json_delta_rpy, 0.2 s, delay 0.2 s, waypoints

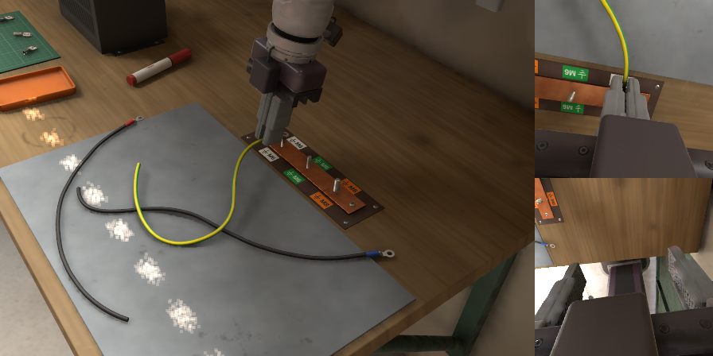R 405 -83 261, 0 0 -100, 0 -100 0, 94. L 584 122 42, 8 16 -98, 100 -4 7, 6. Camera 106 557 508, 56 -51 -65, -65 -76 4

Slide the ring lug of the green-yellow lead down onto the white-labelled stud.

{"right": {"position": {"x": -0.1, "y": -0.1, "z": 0.0}, "rotation": {"roll": 0.0, "pitch": -0.1, "yaw": 0.0}}, "left": {"position": {"x": -0.3, "y": 2.3, "z": -1.5}, "grip": 0.00}}
